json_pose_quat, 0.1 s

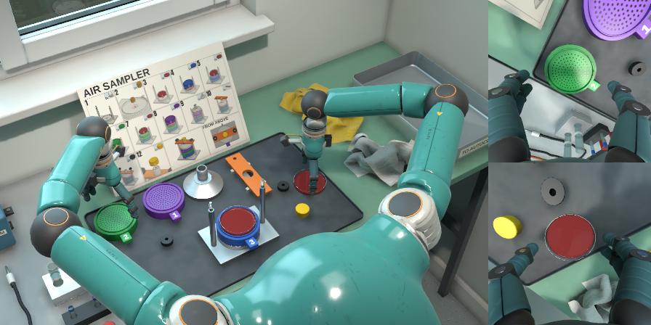R 479 -310 44, -1 0 -100, 86 -51 -1, 98, tips 0 -58 145, 12 57 146, -12 57 146. L 623 192 87, 1 0 -100, -87 -49 -1, 119, tips 0 69 145, 12 -68 147, -12 -67 147. Base. Camera -433 431 1222, 62 -36 -70, -52 -85 -1
{"right": {"position": [0.479, -0.310, 0.044], "rotation": [0.002, -0.868, -0.496, 0.005], "gripper": 0.098, "thumb": [0.000, -0.058, 0.145], "index": [0.012, 0.057, 0.146], "middle": [-0.012, 0.057, 0.146]}, "left": {"position": [0.623, 0.192, 0.087], "rotation": [0.000, -0.865, 0.503, -0.005], "gripper": 0.119, "thumb": [0.000, 0.069, 0.145], "index": [0.012, -0.068, 0.147], "middle": [-0.012, -0.067, 0.147]}, "base": [0.000, 0.000, 0.000]}

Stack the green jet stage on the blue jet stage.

{"right": {"thumb": [0.000, -0.057, 0.146], "index": [0.012, 0.057, 0.147]}, "left": {"position": [0.623, 0.192, 0.067], "index": [0.012, -0.068, 0.146], "middle": [-0.012, -0.068, 0.147]}}
